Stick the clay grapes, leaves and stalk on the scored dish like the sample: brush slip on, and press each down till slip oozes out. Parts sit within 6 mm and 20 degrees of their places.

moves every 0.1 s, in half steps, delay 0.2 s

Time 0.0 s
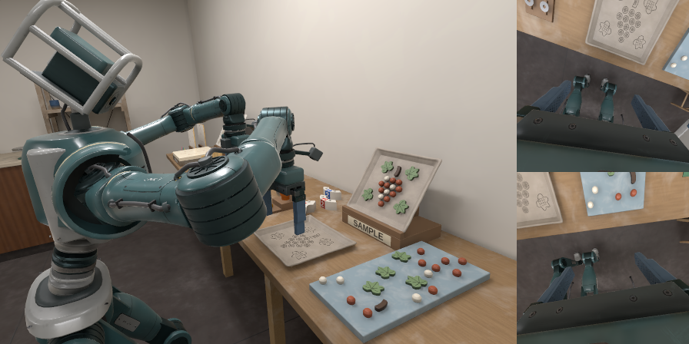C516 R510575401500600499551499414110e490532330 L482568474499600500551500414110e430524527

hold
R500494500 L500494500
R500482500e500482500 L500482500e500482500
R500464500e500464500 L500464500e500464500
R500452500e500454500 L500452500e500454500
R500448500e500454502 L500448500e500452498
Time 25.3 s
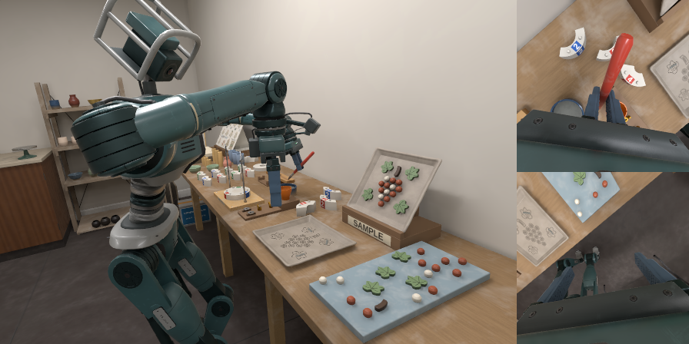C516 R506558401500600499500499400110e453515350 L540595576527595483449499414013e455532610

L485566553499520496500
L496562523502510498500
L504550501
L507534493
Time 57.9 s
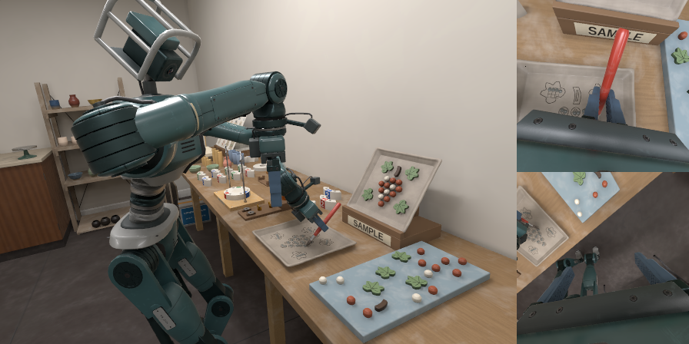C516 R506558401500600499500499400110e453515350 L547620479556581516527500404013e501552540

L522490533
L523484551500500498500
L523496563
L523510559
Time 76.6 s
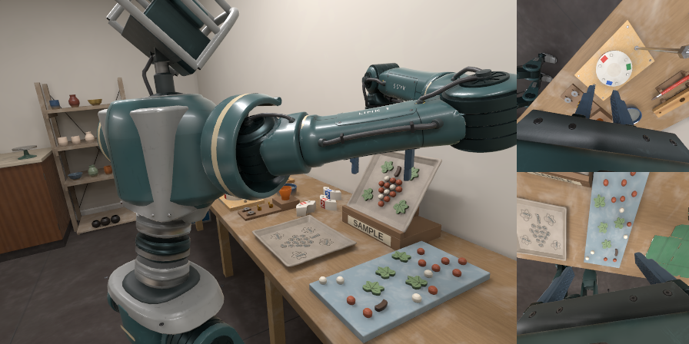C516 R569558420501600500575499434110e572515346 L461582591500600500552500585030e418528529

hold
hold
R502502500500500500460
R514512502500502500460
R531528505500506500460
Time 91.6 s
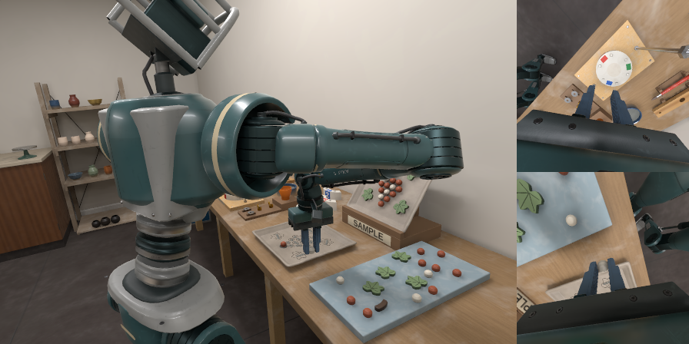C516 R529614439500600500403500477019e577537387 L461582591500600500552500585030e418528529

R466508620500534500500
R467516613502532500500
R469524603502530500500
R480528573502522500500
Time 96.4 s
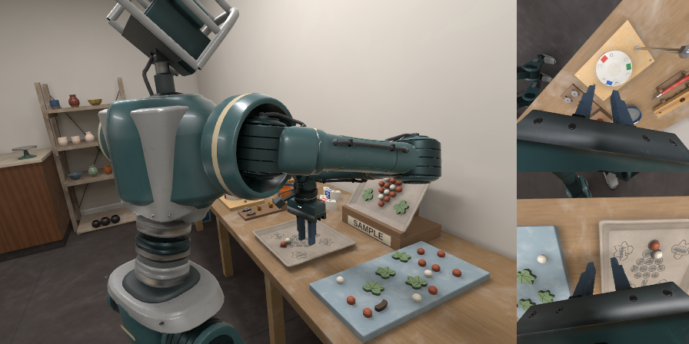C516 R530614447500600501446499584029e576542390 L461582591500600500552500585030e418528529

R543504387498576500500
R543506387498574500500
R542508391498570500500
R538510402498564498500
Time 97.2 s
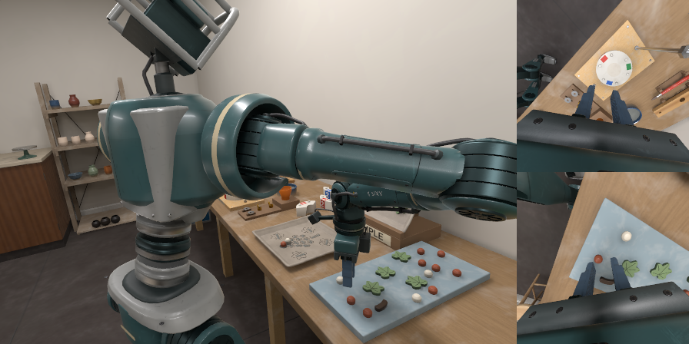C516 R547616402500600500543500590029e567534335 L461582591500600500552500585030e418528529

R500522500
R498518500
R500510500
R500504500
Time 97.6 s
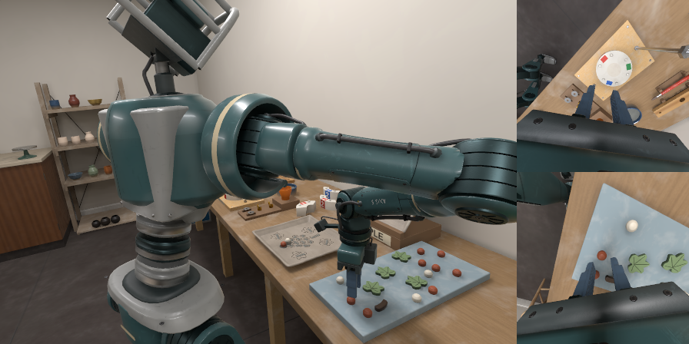C516 R548620399500600500549500587029e566533333 L461582591500600500552500585030e418528529

hold
hold
R498516500
R496532501500500500496
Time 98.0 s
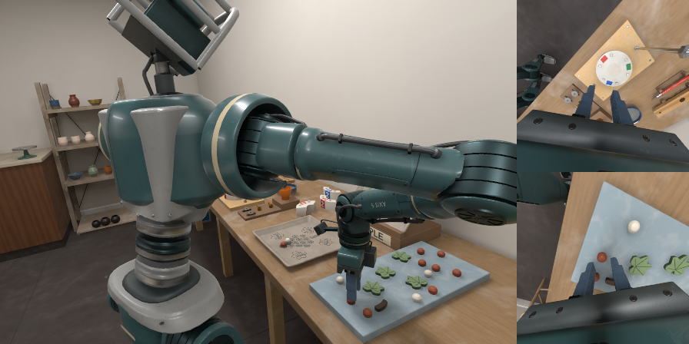C516 R548622399500600500549500587029e566534334 L461582591500600500552500585030e418528529

R498530500
R500518500
R500508500
R500504500
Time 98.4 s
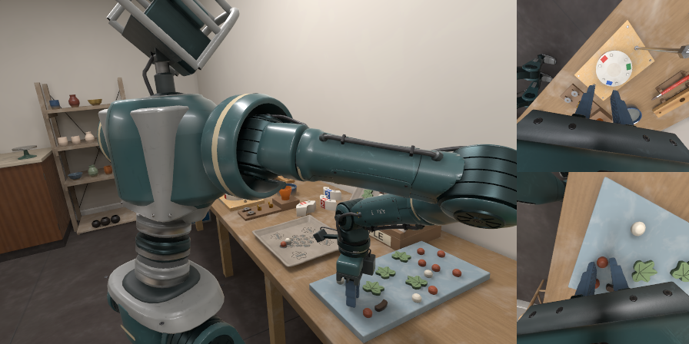C516 R548627399500600500549500587025e567536336 L461582591500600500552500585030e418528529

hold
R500500500500500500492
hold
hold
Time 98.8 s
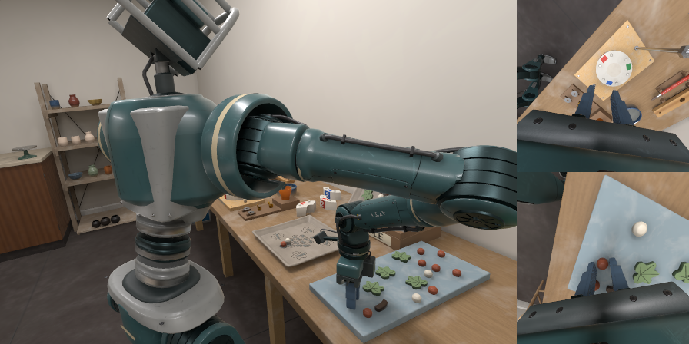C516 R548628399500600500549500587024e567536337 L461582591500600500552500585030e418528529

hold
R500500500500500500497
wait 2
R500486500
R500472500
R500462500
R497458505
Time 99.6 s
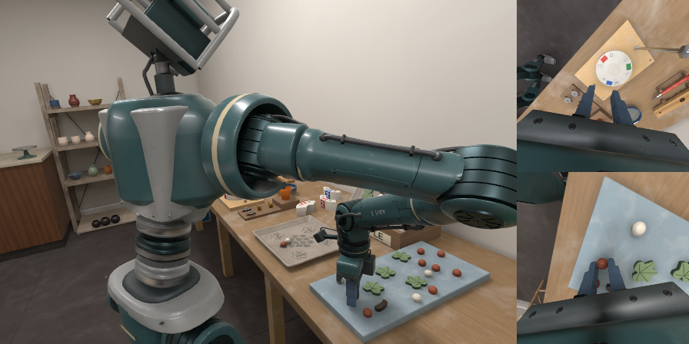C516 R548626399500600500549500587019e567536336 L461582591500600500552500585030e418528529

R486460537
R474466574e537520575
R465476602e550528613
R461484614e545532638
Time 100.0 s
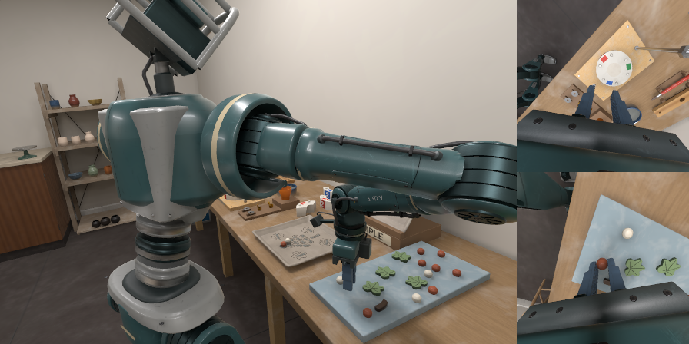C516 R546617404500600500549499587019e567535336 L461581591500600500552500585030e418528529

R456492619e530534649
R454496622e514532650
R456498621e499528642
R456502621e485524637
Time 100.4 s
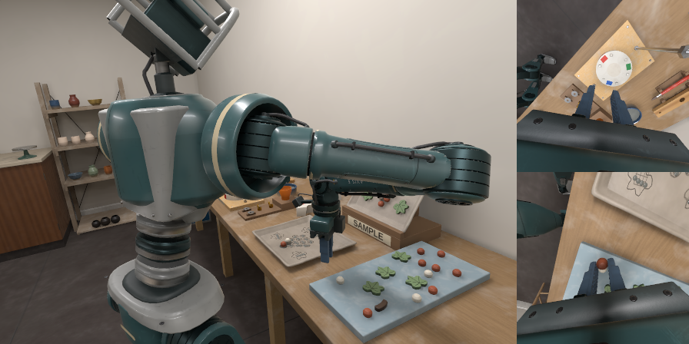C516 R537614429501600500549500587019e576541364 L461582591500600500552500585030e418528529

R456506619
R456510619
R457514615
R461520604
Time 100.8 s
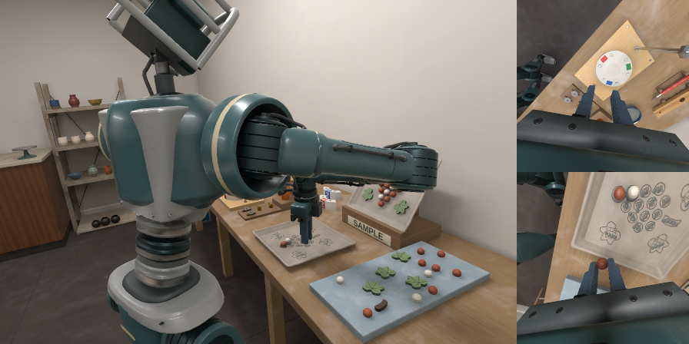C516 R528615455501600500549500587019e574547394 L461582591500600500552500585030e418528529

R472526574
R484528546
R495528519
R499524504
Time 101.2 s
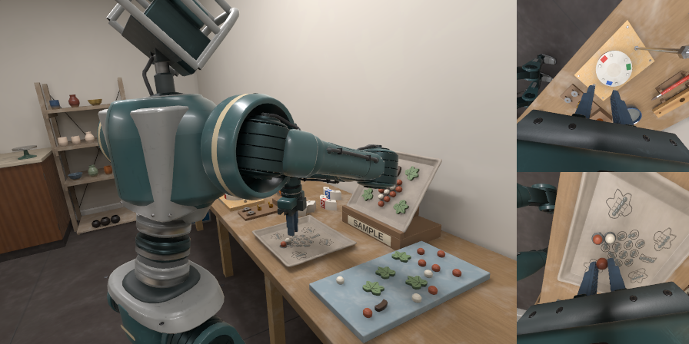C516 R521620474500600500549500587019e564551414 L461582591500600500552500585030e418528529

R502522500
R500518500
R500512500
hold
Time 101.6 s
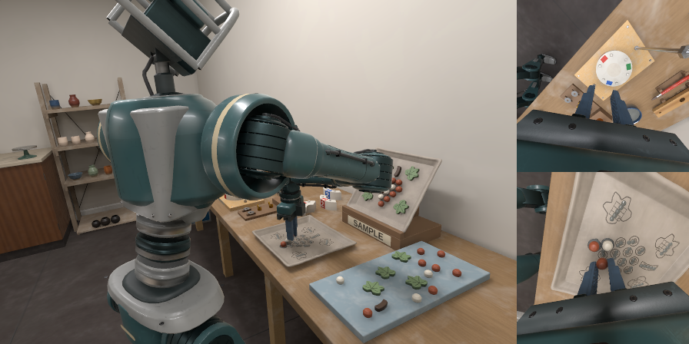C516 R521625476500600500549500587019e562554415 L461582591500600500552500585030e418528529

hold
hold
R500518500e496502503
R498536502
R498536502
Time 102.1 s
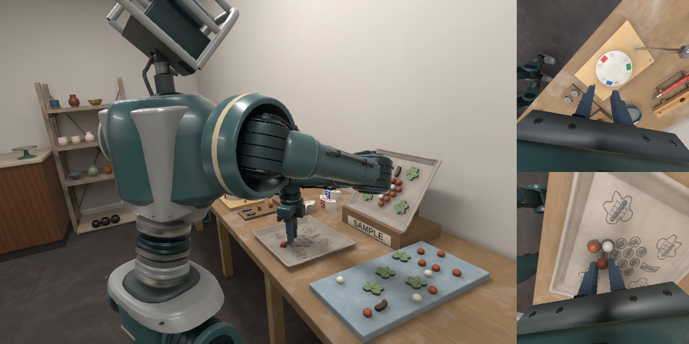C516 R521626476500600500549499587019e562555415 L461582591500600500552500585030e418528529

R500524500
R500512500
R500508500
hold
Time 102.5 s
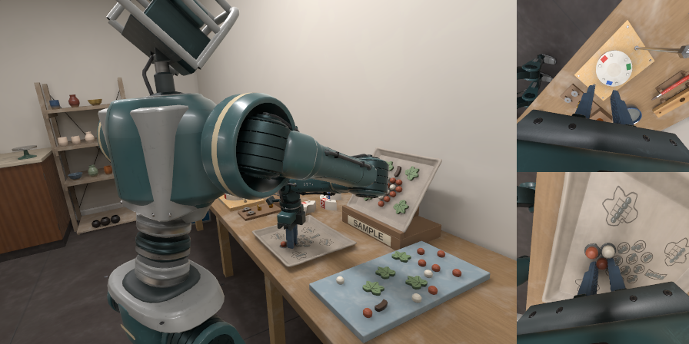C516 R520632476500600500549499587019e560557416 L461582591500600500552500585030e418528529

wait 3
R500510500
hold
hold
R500506500
R500504500
hold
R500502500500500500505
hold
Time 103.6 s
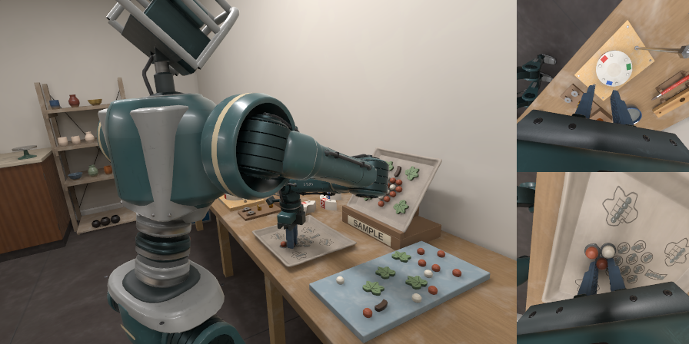C516 R520632476500600500549500587019e560557416 L461582591500600500552500585030e418528529

hold
hold
R500498500
R500490500
R500478500
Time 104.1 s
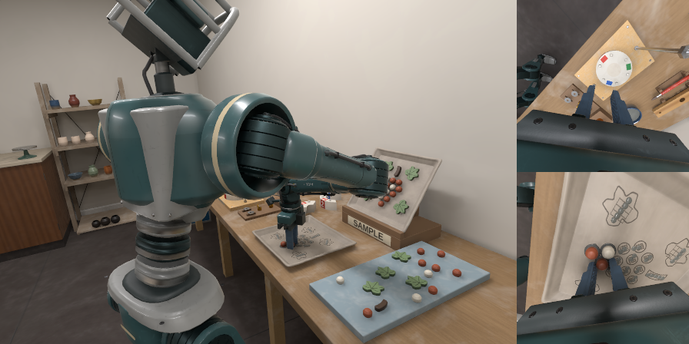C516 R520632476500600500549500587024e560557416 L461582591500600500552500585030e418528529

R500466500
R503456495500500500505
R512448476498496500500
R522444450498492500500
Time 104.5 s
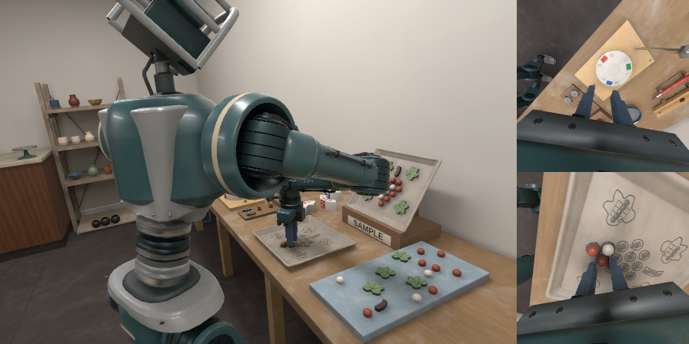C516 R520628476500600500549499587024e561555416 L461582591500600500552500585030e418528529

R537454420500488500500
R545468399500484500500
R547482388500482500500e546470392
R547490386500482500500e537468386
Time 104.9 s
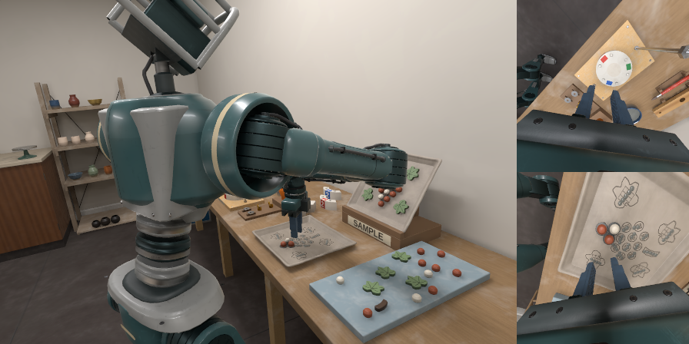C516 R525617466500600500544500590029e569549406 L461582591500600500552500585030e418528529

R549496386498482500500
R549502388498482500500
R546508392498482500500
R542512403500484500500
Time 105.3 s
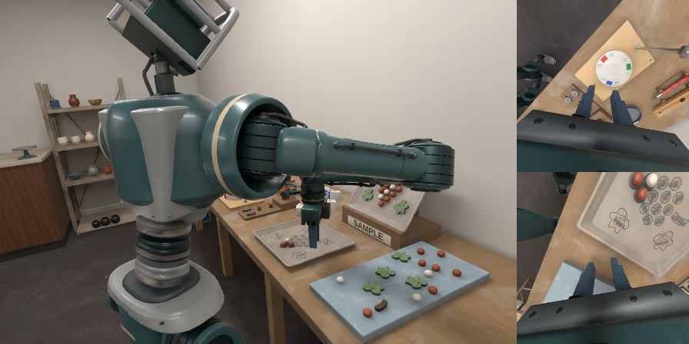C516 R535614442500600501532499595029e577543381 L461582591500600500552500585030e418528529

R532514429500490500500
R519516456498494500500
R509518480
R503522493
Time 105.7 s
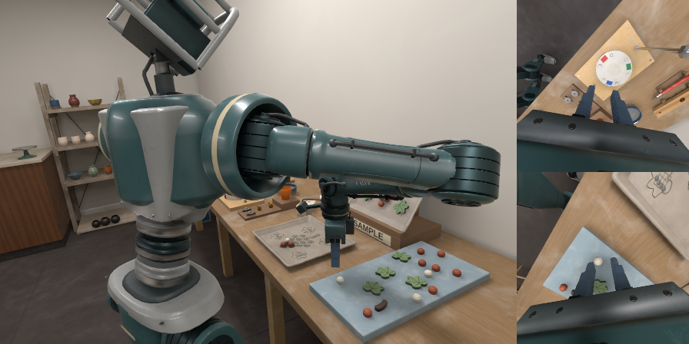C516 R544616422500600501521499598029e575539357 L461582591500600500552500585030e418528529

R500522500
R500518502
R500510502
R500504500
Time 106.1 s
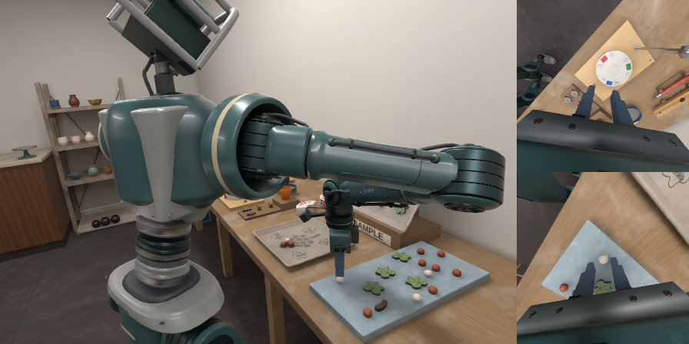C516 R545620419500600500520500598029e575540355 L461582591500600500552500585030e418528529

hold
hold
R500516500
R500532498500500500496
R500530498e501506508
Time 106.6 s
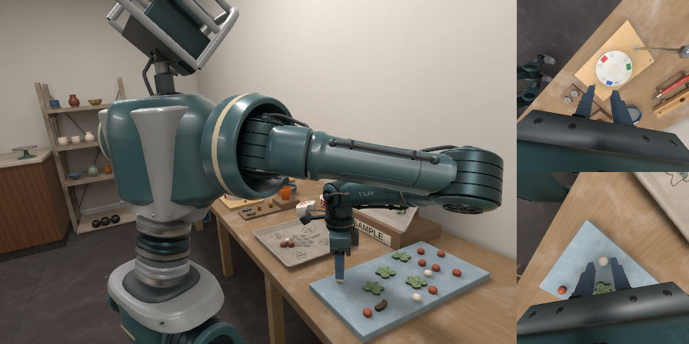C516 R545621419500600500520500598029e575541356 L461582591500600500552500585030e418528529

R502518502
R500508502
hold
hold
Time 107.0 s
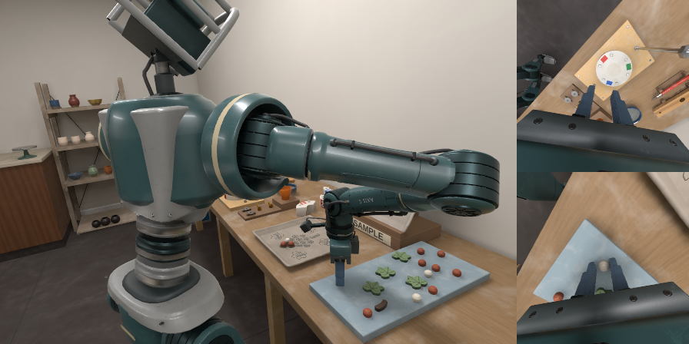C516 R545627419500600500520500598025e575542357 L461582591500600500552500585030e418528529

R500500500500500500492
hold
hold
hold
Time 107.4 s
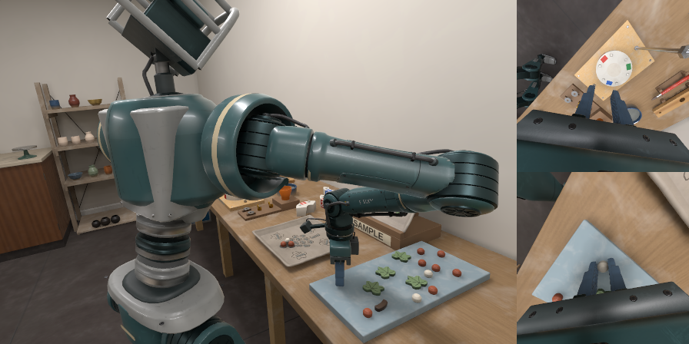C516 R545627419500600500520500598019e575543357 L461582591500600500552500585030e418528529

R500500500500500500497
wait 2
R500488500
R500472500
R500460500
R497458507500498500500
R488460535500488500500
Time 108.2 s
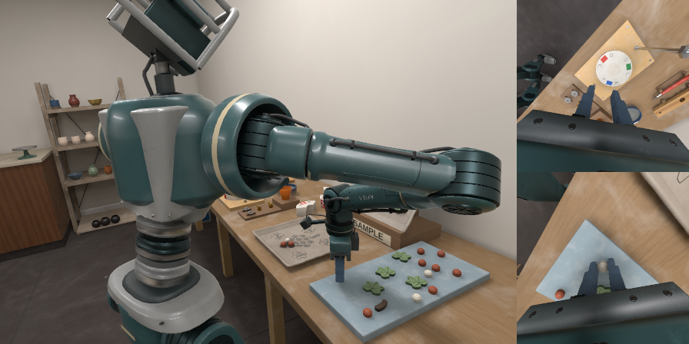C516 R545623419500600500520500598019e575542356 L461582591500600500552500585030e418528529

R476466569500478500500
R465476600500472500500e514508615
R459486615500468500500e505508635
R458492621500466500500e494508637
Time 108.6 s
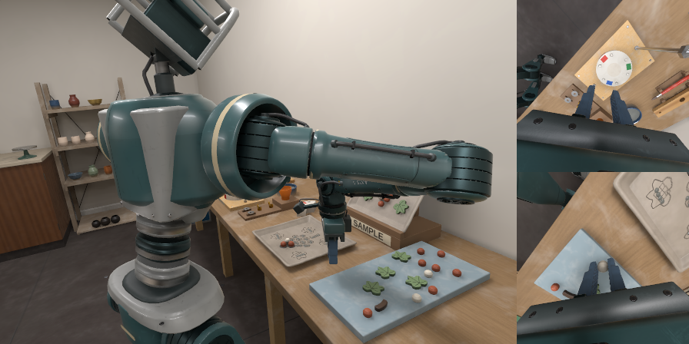C516 R541615429500600500509500600019e576541363 L461582591500600500552500585030e418528529

R458496621502466500500
R456502621502464500500
R458508619502466500500
R459516613502468500500
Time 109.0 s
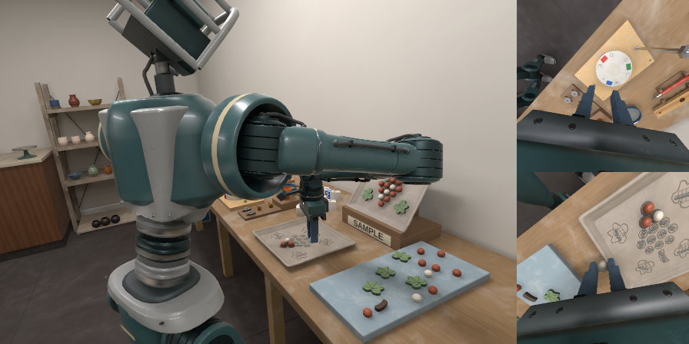C516 R532614455500600500484500599019e575543392 L461582591500600500552500585030e418528529

R463522602502470500500
R474526574502478500500
R485528543502488500500
R495528519
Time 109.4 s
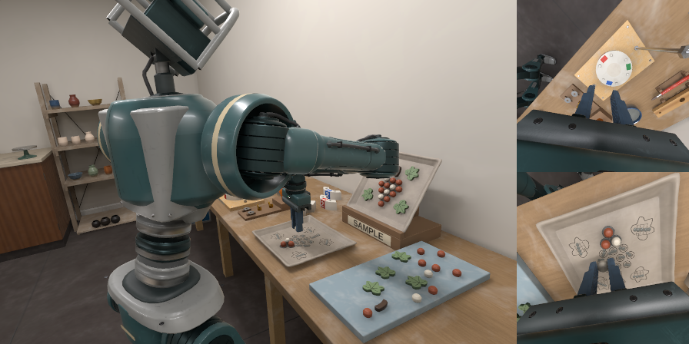C516 R524618478500600500462500592019e565546415 L461582591500600500552500585030e418528529

R501526506500498500500
R502522500
R500520498
hold
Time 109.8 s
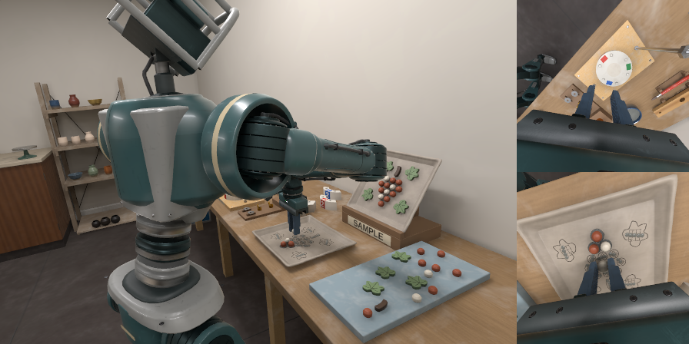C516 R523623482500600499458501591019e561549420 L461582591500600500552500585030e418528529

R500504500
hold
hold
R500518500
R502536500
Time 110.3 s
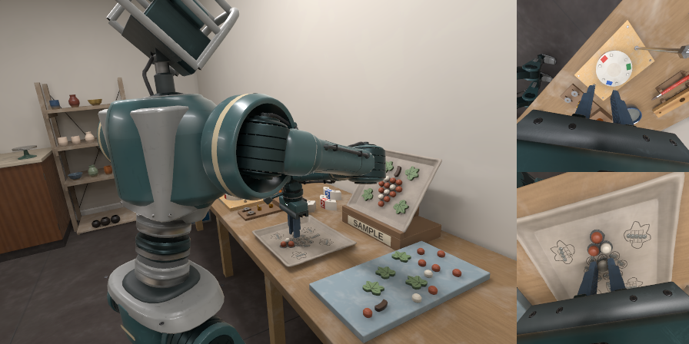C516 R523625482500600500458500591019e560550420 L461582591500600500552500585030e418528529

R500536500
R500524500
R500512500
hold
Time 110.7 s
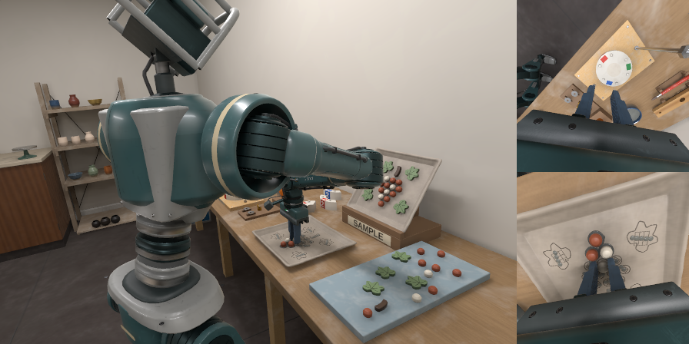C516 R523631482500600500458500591019e559553420 L461582591500600500552500585030e418528529

hold
hold
R500510498
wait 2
R500506500
R500504500
